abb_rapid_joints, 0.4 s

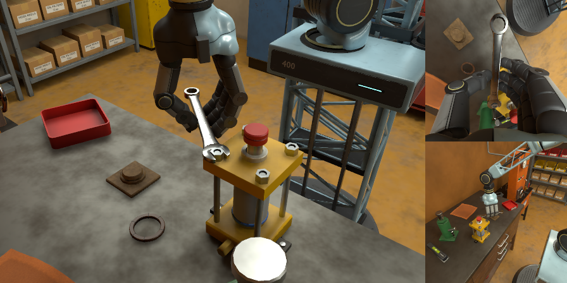R joints 38 20 45 114 -13 55 -127, 600 8 1069, -5 4 -100, -77 63 7, 12, tips 0 -20 176, 30 16 177, 0 15 178, -30 15 178. Torso joints 490. Base. Camera 1010 342 1398, -65 -49 -58, -61 79 0
MoveAbsJ [38.1,19.6,44.8,114.3,-13.3,55.2,-127.4], vmax, fine, tool0;
g_MoveTo 11.7;
Set_thumb [0.0,-19.8,175.6];
Set_index [30.3,15.6,177.4];
Set_middle [0.0,15.3,177.9];
Set_ring [-30.3,15.3,177.8];
Set_torso [490.2];
Set_base [0.0,0.0,0.0];

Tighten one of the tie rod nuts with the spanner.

MoveAbsJ [36.8,17.8,43.9,115.9,-10.8,54.1,-119.9], vmax, fine, tool0;
g_MoveTo 0.3;
Set_thumb [0.0,2.7,165.7];
Set_index [30.3,4.4,172.9];
Set_middle [0.0,2.2,172.5];
Set_ring [-30.3,3.9,173.3];
